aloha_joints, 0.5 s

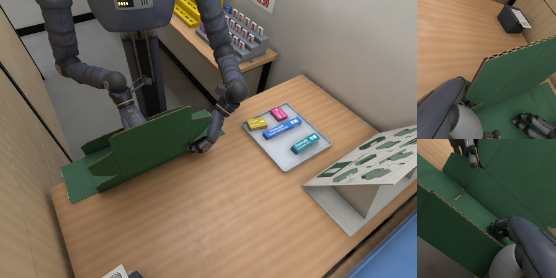R joints -4 14 -33 119 -6 -65 21, 426 -55 6, 14 4 -99, 94 31 14, 96, tips 16 -7 123, 21 107 124, 4 109 123, -13 107 122, -28 103 103. L joints 13 18 -11 97 60 -73 44, 507 86 75, -25 -85 -46, -90 3 43, 53, tips 15 -13 124, 21 -81 125, 4 -81 125, -13 -81 121, -28 -83 110. Torso joints 731. Base. Camera 1011 -13 734, -58 20 -79, 28 96 4
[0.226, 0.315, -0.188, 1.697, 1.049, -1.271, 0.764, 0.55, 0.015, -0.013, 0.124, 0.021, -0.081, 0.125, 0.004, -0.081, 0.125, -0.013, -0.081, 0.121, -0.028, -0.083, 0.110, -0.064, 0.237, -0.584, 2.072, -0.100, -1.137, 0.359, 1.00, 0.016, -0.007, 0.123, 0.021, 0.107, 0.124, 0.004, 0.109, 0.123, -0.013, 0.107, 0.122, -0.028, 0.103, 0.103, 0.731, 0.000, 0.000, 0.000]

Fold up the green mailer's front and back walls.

[0.106, 0.350, -0.210, 1.849, 0.976, -1.129, 0.499, 0.53, 0.015, -0.013, 0.124, 0.021, -0.080, 0.125, 0.004, -0.078, 0.125, -0.013, -0.081, 0.121, -0.028, -0.082, 0.109, -0.049, 0.233, -0.583, 2.041, -0.067, -1.178, 0.351, 0.87, 0.016, -0.007, 0.123, 0.021, 0.106, 0.124, 0.005, 0.088, 0.127, -0.012, 0.106, 0.122, -0.028, 0.105, 0.102, 0.730, 0.000, 0.000, 0.000]
